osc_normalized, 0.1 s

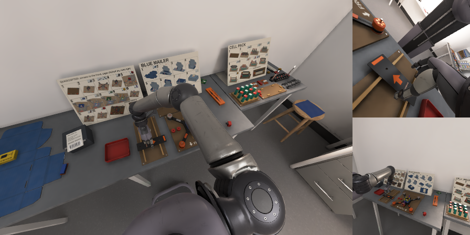R 426 5 49, 0 0 -100, -100 2 0, 52, tips 13 -5 104, 13 83 105, 5 37 62, -8 34 55. Base. Head -22 55. Camera 118 -28 665, 53 -21 -82, -38 -93 0

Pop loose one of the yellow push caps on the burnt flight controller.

[0.002, -0.044, 0.069, 0.000, 0.000, -0.034, 0.13, 0.000, 0.023, -0.028, 0.001, -0.030, -0.029, 0.000, 0.000, 0.000, 0.000, 0.000, 0.000, 0.000, 0.000, 0.000, 0.000, 0.000]
